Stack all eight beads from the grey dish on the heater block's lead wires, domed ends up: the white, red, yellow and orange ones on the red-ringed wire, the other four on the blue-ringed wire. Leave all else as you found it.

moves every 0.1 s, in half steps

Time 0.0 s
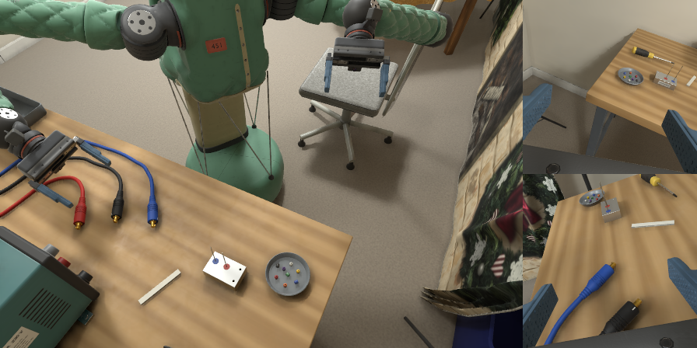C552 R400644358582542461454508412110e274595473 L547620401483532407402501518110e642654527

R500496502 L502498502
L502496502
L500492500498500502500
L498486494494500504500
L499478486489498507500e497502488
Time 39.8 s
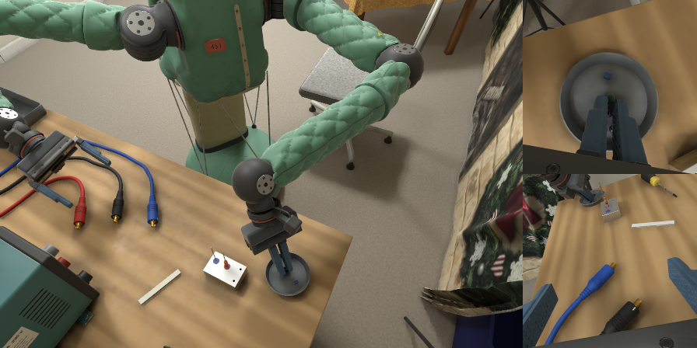C552 R400644358582542461454508412110e274595474 L506672319527583451412500452007e582627435

hold
L500484502
L500468502
L494446504
L482430505
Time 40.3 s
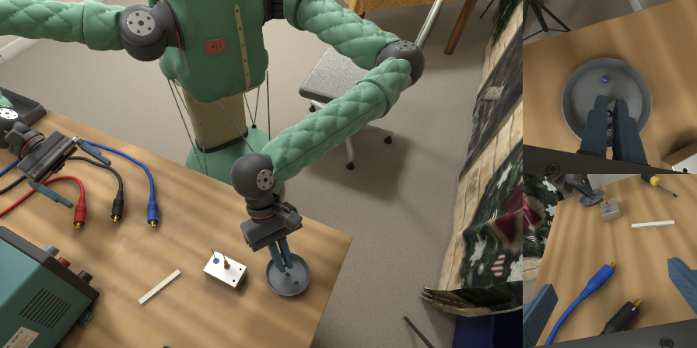C552 R400644358582542461454508412110e274595474 L506667319527583451412500452007e581624435

L461420507500498500500
L443424508
L429434507
L421444508
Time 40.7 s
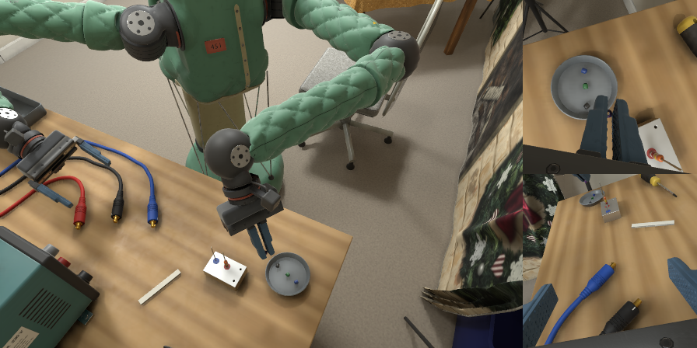C552 R400644358582542461454508412110e274595474 L495652320527583451413500451007e573616431

L415456510
L413466510
L417482510498498500500
L433498509
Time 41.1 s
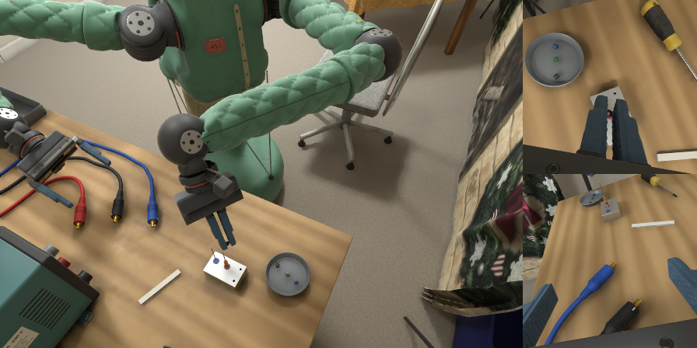C552 R400644358582542461454508412110e274595474 L477645321528583451413500450007e561612426

L453510507
L478514504
L492510503
hold
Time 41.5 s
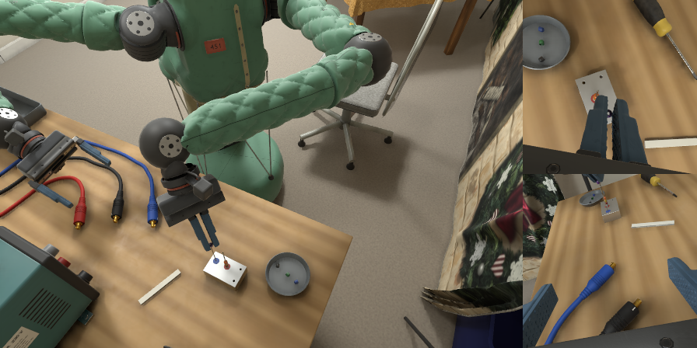C552 R400644358582542461454508412110e274595474 L470648322528583451413500450007e556613424

hold
L500496504
L500498504
L500502504
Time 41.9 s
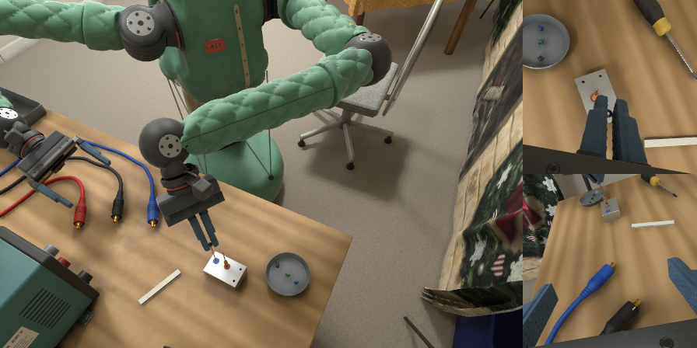C552 R400644358582542461454508412110e274595474 L470648322528583451413500450007e556613424

L500508502
L500510502
L500510502
L500510504
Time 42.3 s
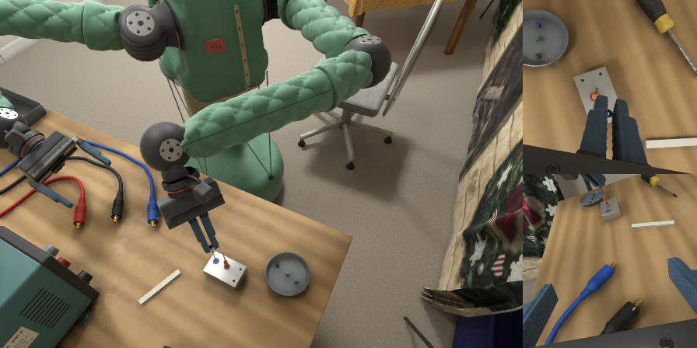C552 R400644358582542461454508412110e274595474 L469651322528583451413500450007e556614424

L502514504
L502528502
L502542502
L500550502
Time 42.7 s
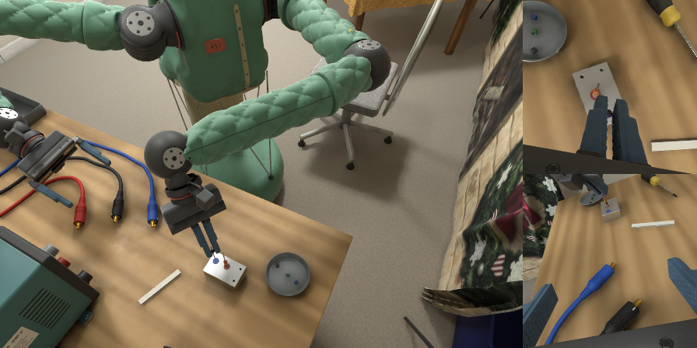C552 R400644358582542461454508412110e274595474 L469657322528583451413500450007e556617423

L500548502
L500536504
L502524504
L502512504
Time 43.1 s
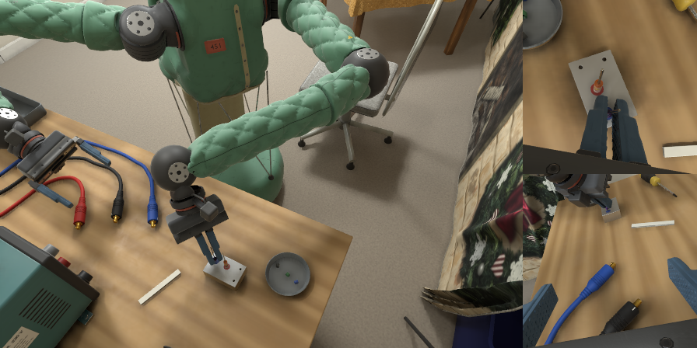C552 R400644358582542461454508412110e274595474 L469666322528583451413500450007e557622423

hold
hold
hold
L500496502500500500507
hold
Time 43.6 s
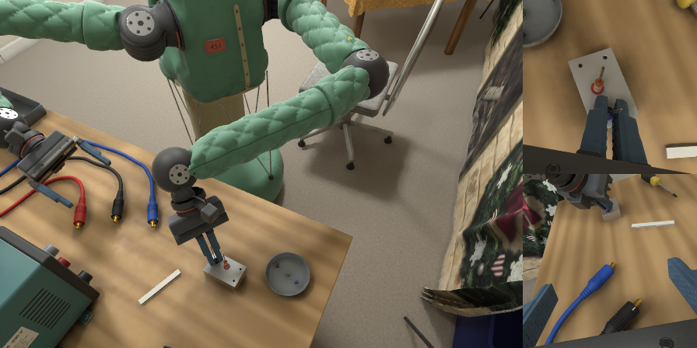C552 R400644358582542461454508412110e274595474 L469667322528583451413500450009e557623423

hold
hold
hold
hold
L502466502
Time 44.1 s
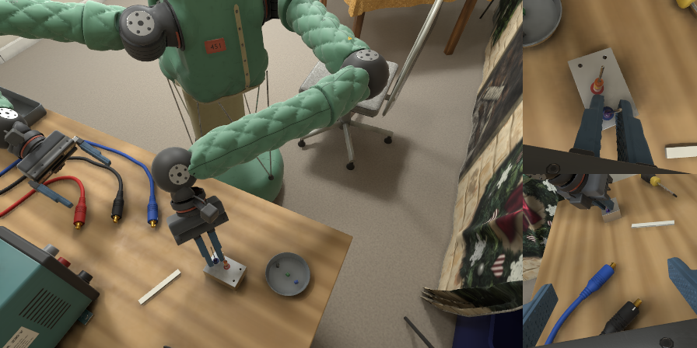C552 R400644358582542461454508412110e274595474 L469667322528583451413500450014e557623423

L502436502
L502408504
L502402504502500502500
L514418501508498507500
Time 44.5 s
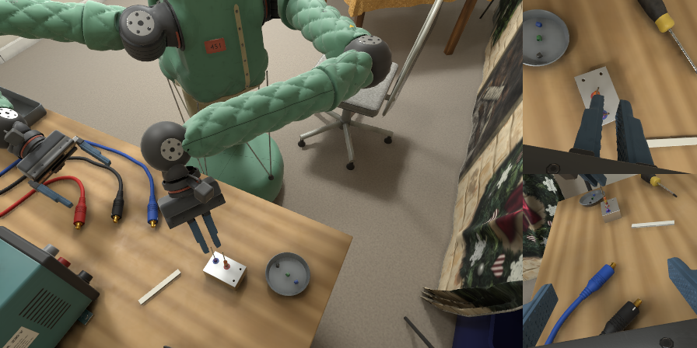C552 R400644358582542461454508412110e274595474 L470648322527584452413499450014e556614424

L530452500515494511500
L544482497523492516500
L552500498527490520500
L554512498528488522500
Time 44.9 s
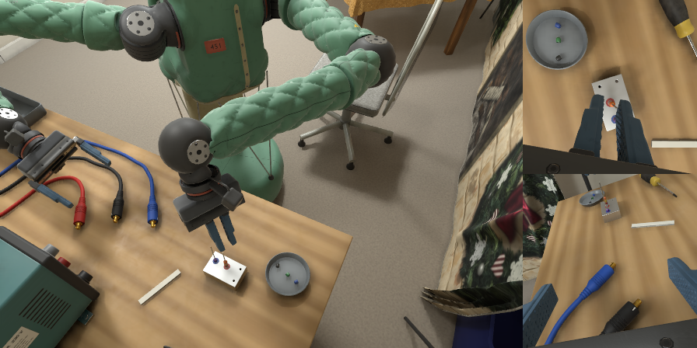C552 R400644358582542461454508412110e274595474 L479646321518593469417498444014e559615425

L554516498528488522500
L552524498527488522500
L554528500527488522500
L554532500528488522500
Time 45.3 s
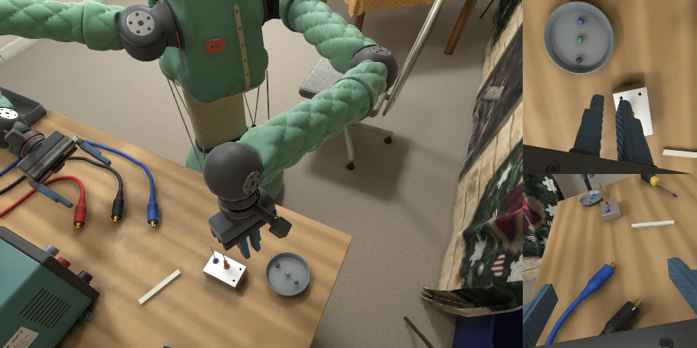C552 R400644358582542461454508412110e274595474 L490651320504599490423497437014e562622425

L554534498528490522500
L552540498527490522500
L552544500527488522500
L548548499525490520500
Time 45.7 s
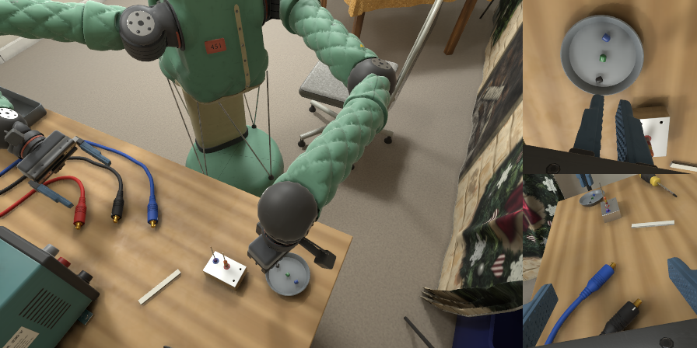C552 R400644358582542461454508412110e274595474 L502661319488599510428498430014e563630425

L540546499521492516500
L524538502513494509500
L512528503506498504500
R500496504 L504514502502500502500
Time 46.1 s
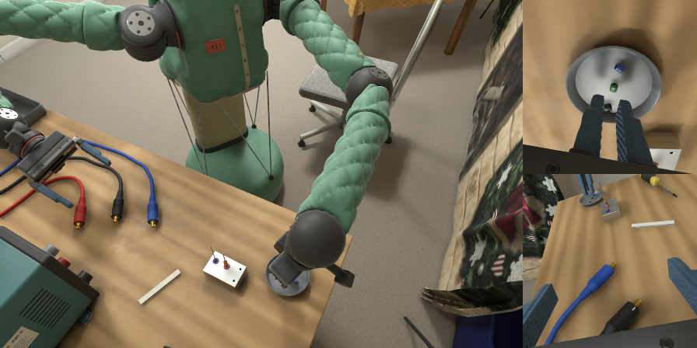C552 R400644358582542461454508412110e274595474 L506669319481597518431500428014e563636425

hold
hold
hold
L500508502
L500518502500502500500
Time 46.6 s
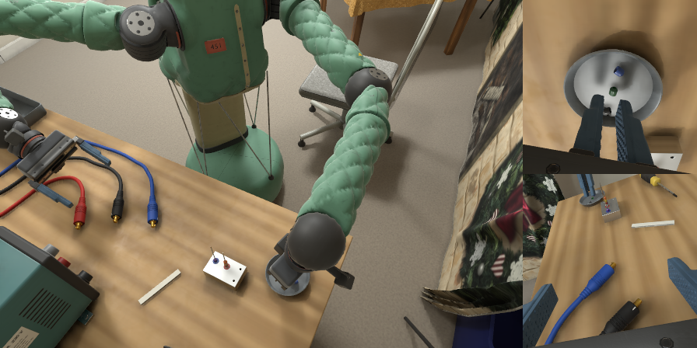C552 R400644358582542461454508412110e274595474 L506671318481597518431500428014e563637425

L500518502
L500510502
hold
hold
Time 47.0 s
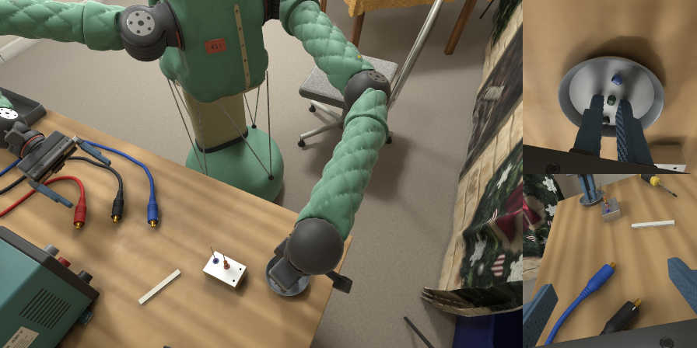C552 R400644358582542461454508412110e274595474 L506673318481596518430500429014e562638425

L502496502498500500497
L500498502498500500497
L500498504500500500500
L500496504500500500497
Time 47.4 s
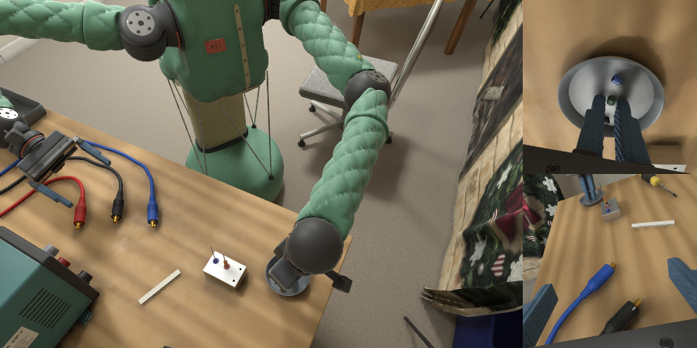C552 R400644358582542461454508412110e274595474 L506673318481597518430500429007e563639425

hold
L502496502500500500497
hold
hold
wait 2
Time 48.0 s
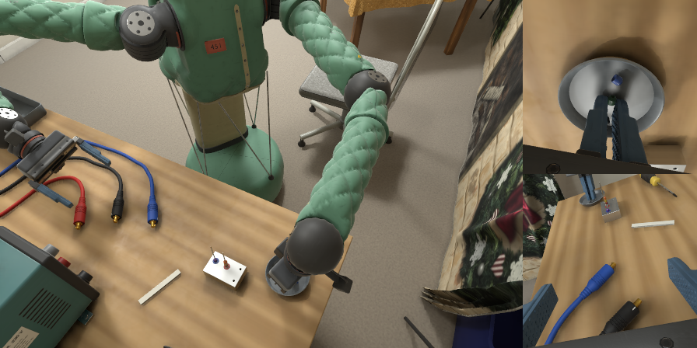C552 R400644358582542461454508412110e274595474 L506673318482597518430500429007e562638425

L500484504
L500468504498500500500
L492452503490506499500
L486446505480512497500
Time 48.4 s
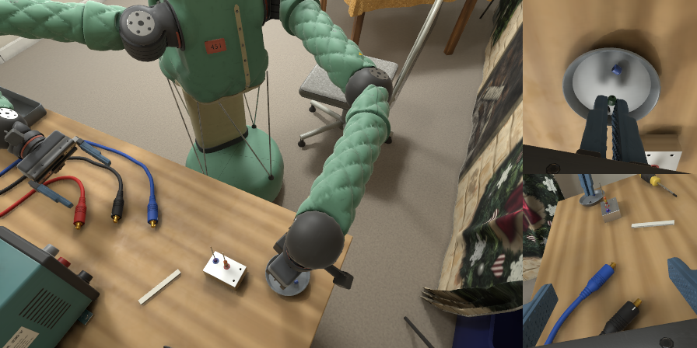C552 R400644358582542461454508412110e274595474 L505668318482597516429498430007e563636425

L479452507472516496500
L477460506468520496500
L475466506468520498500
L475470506468520498500
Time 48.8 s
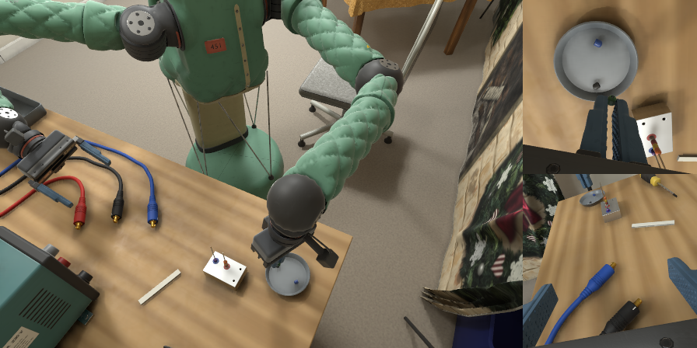C552 R400644358582542461454508412110e274595474 L500660319486599497420487441007e570632428

L475474506466520496500
L475476506466520496500
L473476506466520496500
L475480506468520496500
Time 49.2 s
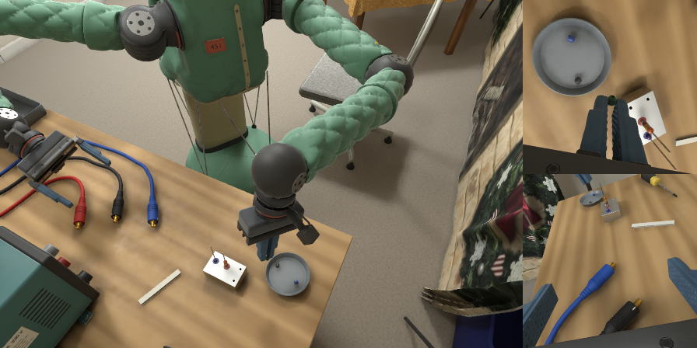C552 R400644358582542461454508412110e274595474 L495655320487596475412477458007e577632432

L475480506468520496500
L475480506468522498500
L473480506466522498500
L476482504466520496500
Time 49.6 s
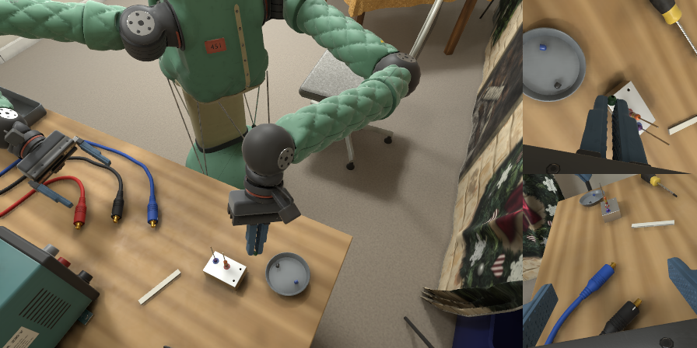C552 R400644358582542461454508412110e274595474 L490652321485588455406473479007e582633435

L473482506466520496500
L475482506466520496500
L475484506466520496500
L475486506468520498500
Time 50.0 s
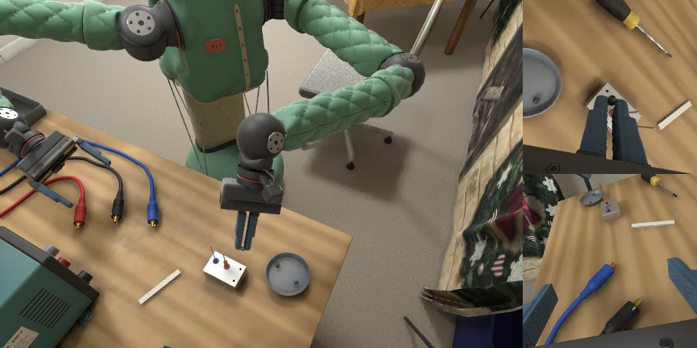C552 R400644358582542461454508412110e274595474 L484649321480575437404474499007e586636438

L475488506468522498500
L475488506466522496500
L473486506466520496500
L475488506466520496500
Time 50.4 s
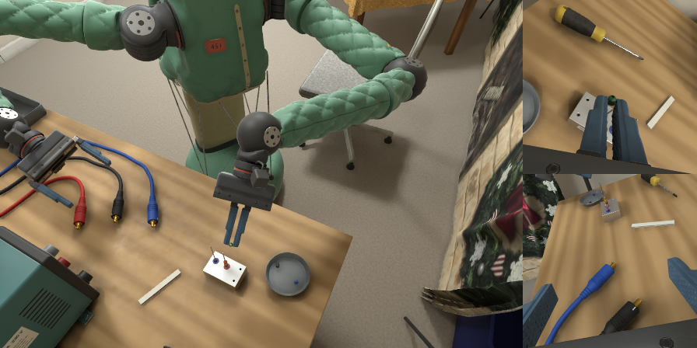C552 R400644358582542461454508412110e274595474 L479646322471560425404479520007e590641441

L475490506466520498500
L475492506466520498500
L473494506468520496500
L473496506468520496500
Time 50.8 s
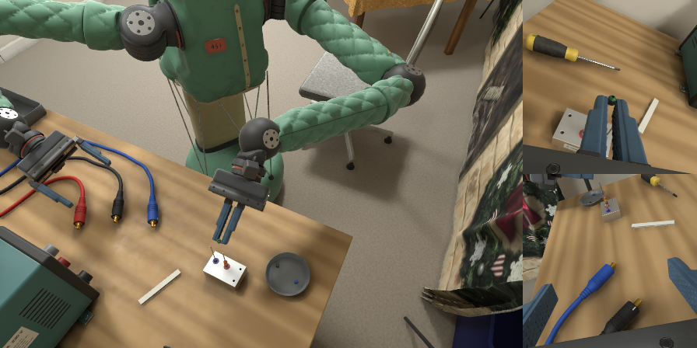C552 R400644358582542461454508412110e274595474 L473645323461542418408488537007e592648443

L478498504470520496500
L484502505474516498500
L488504505480512499500e498528504
L492510505488508499500e494520500
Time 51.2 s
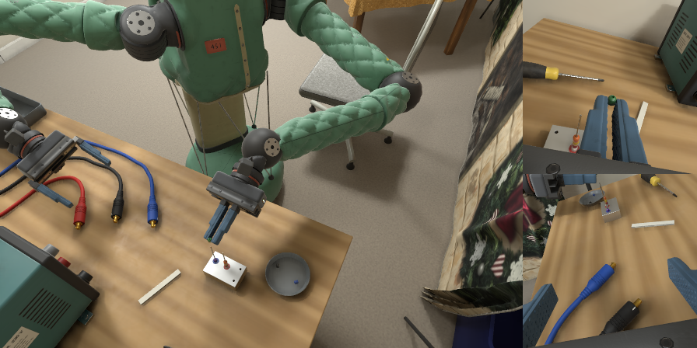C552 R400644358582542461454508412110e274595474 L469647323453528417413499549007e593655445

L496504504e494510498
Le494508498
L500498502498500500500
L502498502
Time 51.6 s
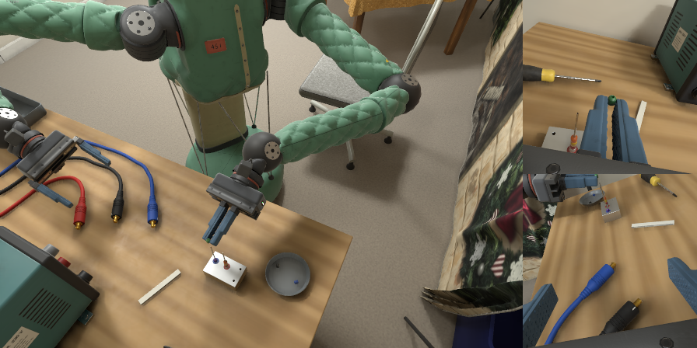C552 R400644358582542461454508412110e274595474 L468648323451526417414500551007e593657446

hold
hold
hold
L502500504
L502508504
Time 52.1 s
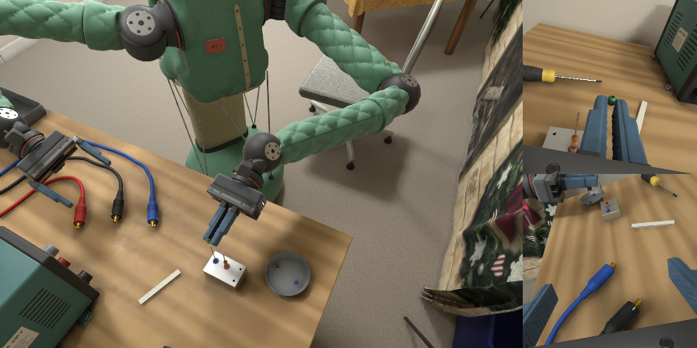C552 R400644358582542461454508412110e274595474 L469648323451526417414500551007e593657446

L502518502e496512500
L502524502e494516500
L502520502e494514500
L500514504
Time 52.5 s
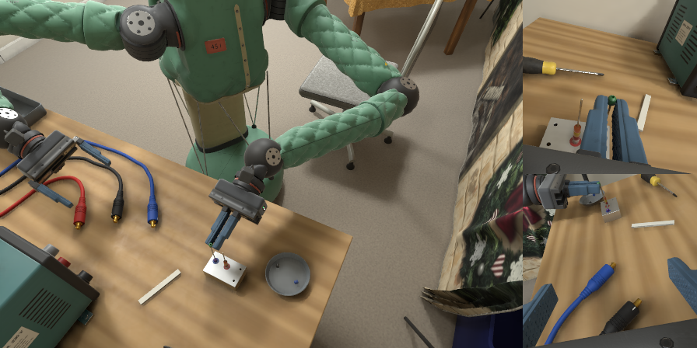C552 R400644358582542461454508412110e274595474 L469653323451526417414500550007e593660447

L500512502
L500518502
L500530502
L500540504e492532503
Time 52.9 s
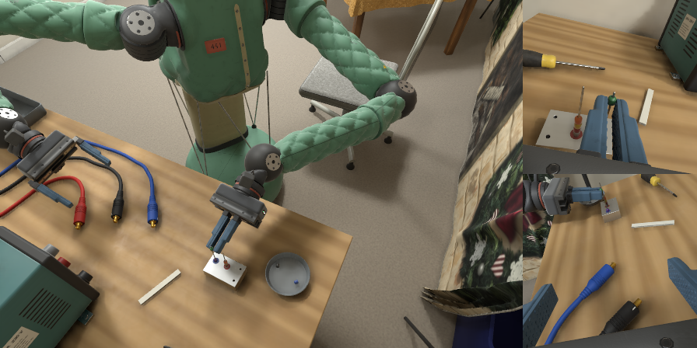C552 R400644358582542461454508412110e274595474 L469657323451526417414500551007e592664447

L502538504e494528504
L502528502e494520502
L500512502
hold
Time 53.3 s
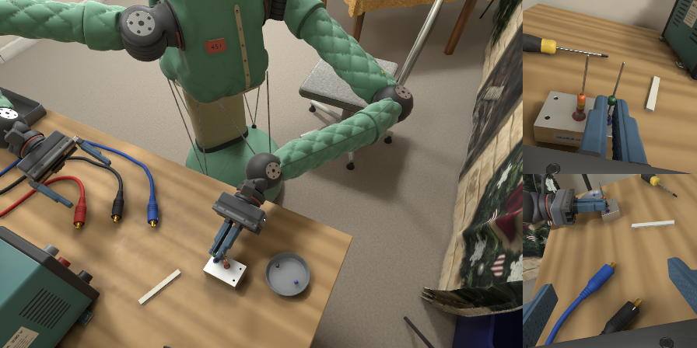C552 R400644358582542461454508412110e274595474 L469664323451526417414500551007e592669449

hold
hold
L502496502500500500506
hold
hold
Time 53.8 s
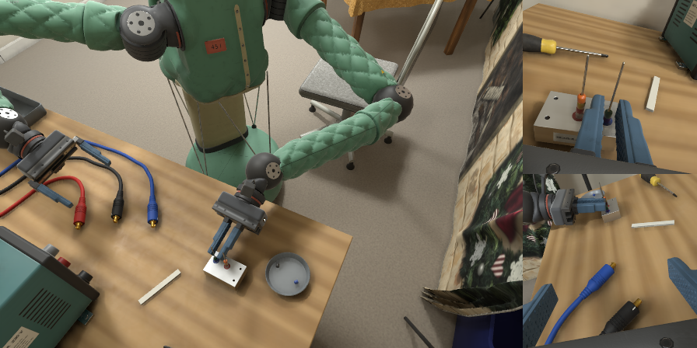C552 R400644358582542461454508412110e274595474 L469664323451526417414500551013e592668449

hold
hold
hold
L500470502
L500442502
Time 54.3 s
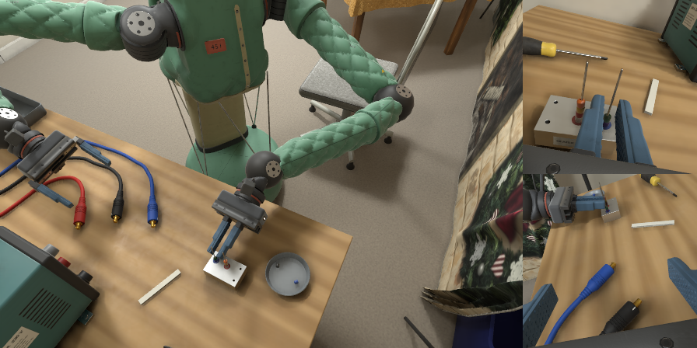C552 R400644358582542461454508412110e274595474 L469660323451526417414500551013e592667448

L500414504e501440482
L502414504502500500500e503426482
L510430501509502493500e509404485
L518466499515506483500e509386487
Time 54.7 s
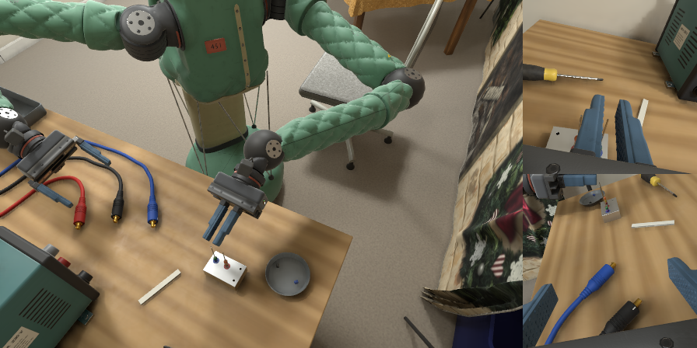C552 R400644358582542461454508412110e274595474 L470646323451531418414501551013e594652446

L528486496520508475500
L532494494524508472500
L532498496524510470500
L532500498524510470500
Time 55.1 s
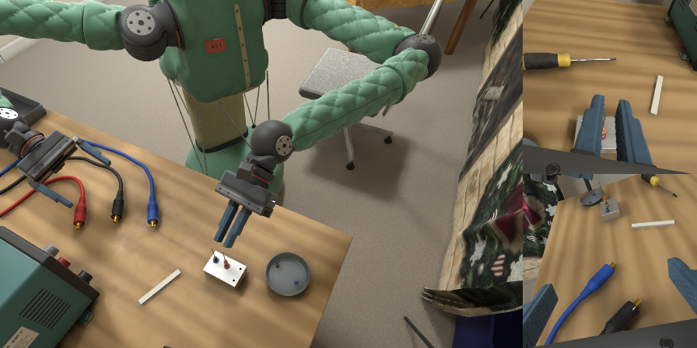C552 R400644358582542461454508412110e274595474 L476646322455553428419510558013e596627445

L532502496526510470500
L530506496526508470500
L530506496526508470500
L532508496526508470500
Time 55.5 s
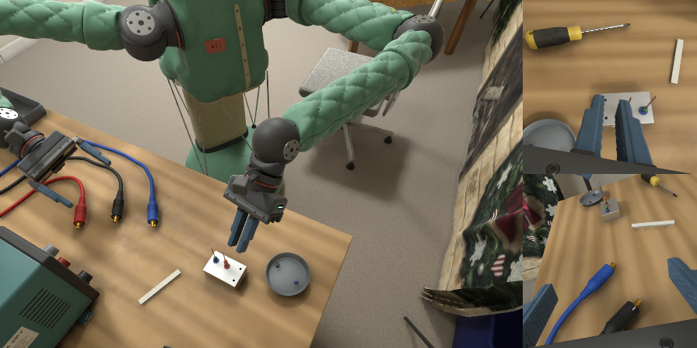C552 R400644358582542461454508412110e274595474 L483648320465574443426515565013e591613443

L532506496524510470500
L530508496524510470500
L532508496526508470500
L530510496526508470500
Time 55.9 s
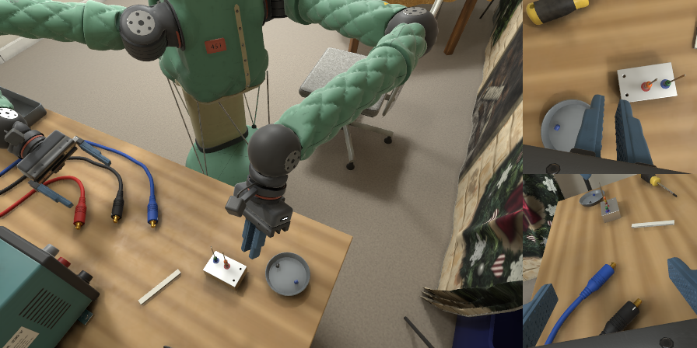C552 R400644358582542461454508412110e274595474 L489650319479589460434517573013e583606439

L532508496524508470500
L532510496524510470500
L532510496524510470500
L532510496524508470500
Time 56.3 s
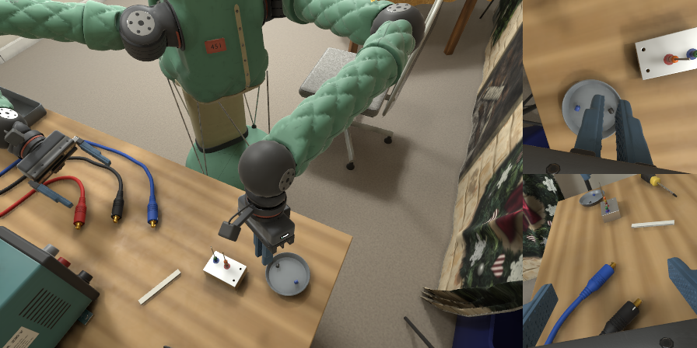C552 R400644358582542461454508412110e274595474 L496653317497597478444517581013e573601434

L532512496524508470500
L530514496524508470500
L530514496524508470500
L530514496524508470500
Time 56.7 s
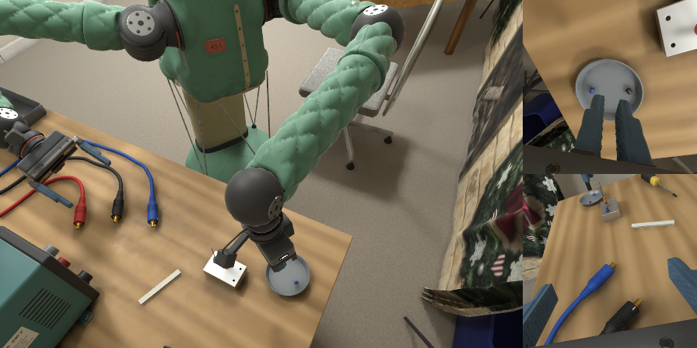C552 R400644358582542461454508412110e274595474 L502657316518598495452513587013e560599428

L532516496524510470500
L532520496524510468500
L532522494524510468500
L530524494524508470500
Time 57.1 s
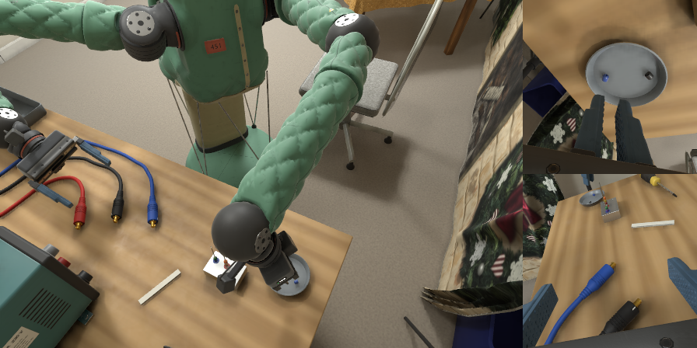C552 R400644358582542461454508412110e274595474 L509661314539591511460506592013e546601423

L528526496522508473500
L524526500518508477500
L518524501511506483500
L512522501507502488500
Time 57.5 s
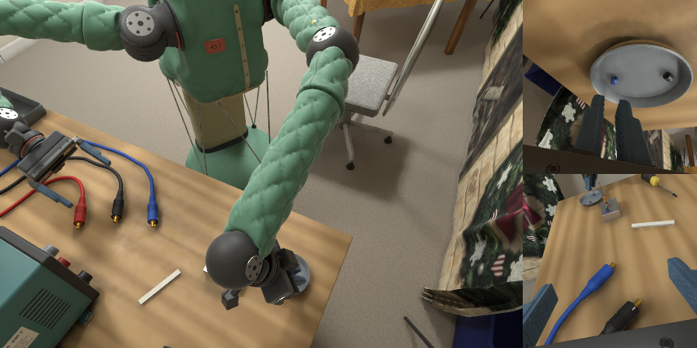C552 R400644358582542461454508412110e274595474 L513667313552583519465500594013e535605419

L506512502
hold
hold
hold
L502508504500502500500
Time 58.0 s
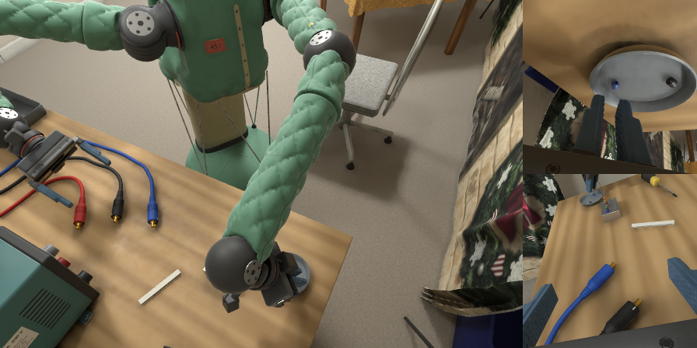C552 R400644358582542461454508412110e274595474 L514668313553582520465500594013e534607419

L500520506
L500520506
L502512506
L502504504
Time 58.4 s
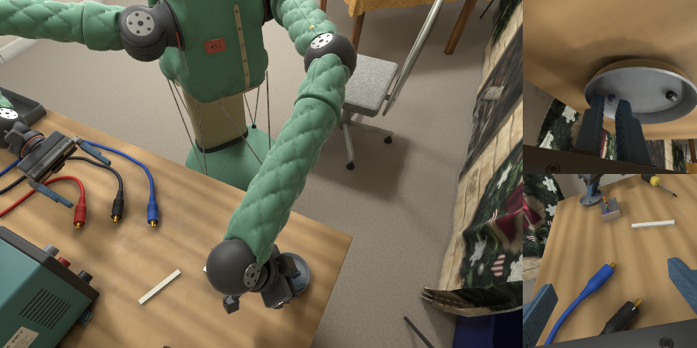C552 R400644358582542461454508412110e274595474 L513672314554582520466500594013e535609419

hold
hold
L502498504500500500497
L502498504500500500497
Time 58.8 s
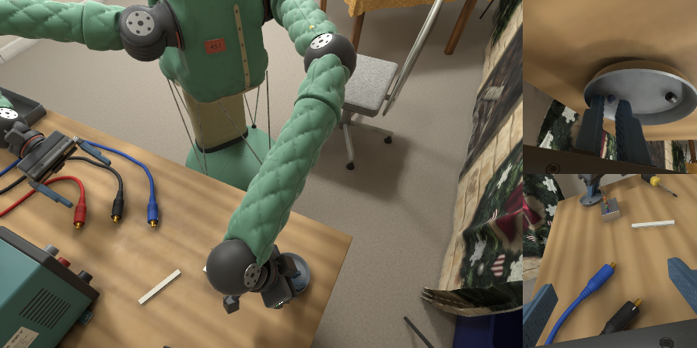C552 R400644358582542461454508412110e274595474 L513673314554582520466500594013e534609419

hold
L502498504500500500497
hold
L500496504498500500497
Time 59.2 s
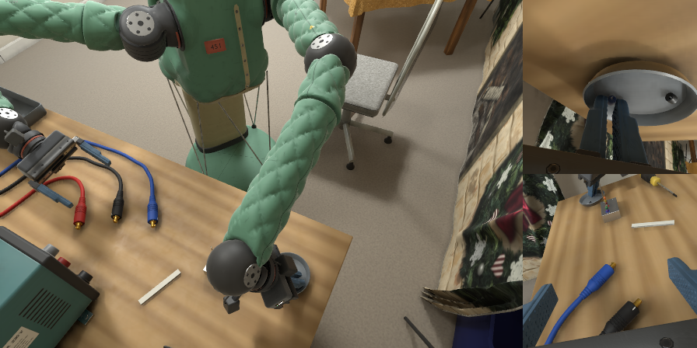C552 R400644358582542461454508412110e274595474 L513673314554582520466500594007e534609419

hold
L502496502500500500500
hold
hold
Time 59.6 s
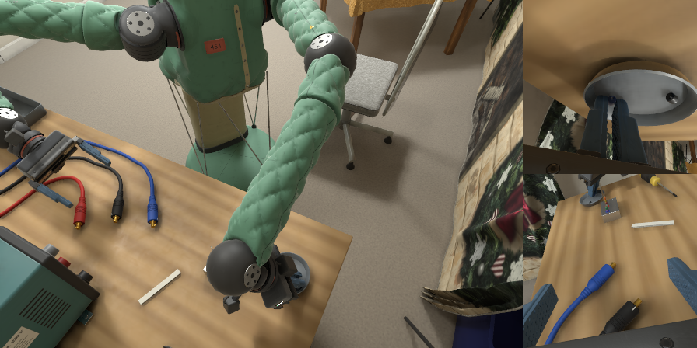C552 R400644358582542461454508412110e274595474 L513673314554582520466500594007e534609419

hold
L502482504
L500470504498500502500
L489462507493498510500
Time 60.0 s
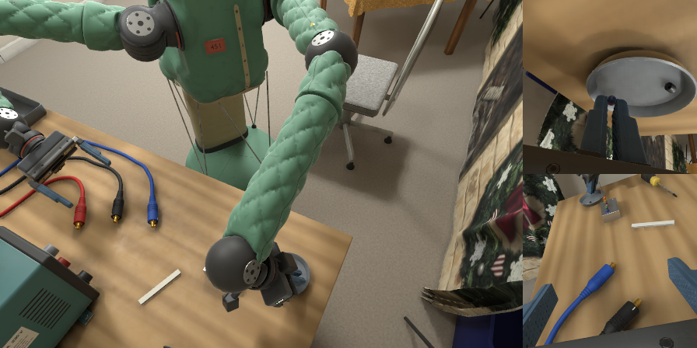C552 R400644358582542461454508412110e274595474 L513669314553583519466501594007e535607419

L479464511489496519500
L471464510484494529500
L467470510484494531500
L465472512482494533500
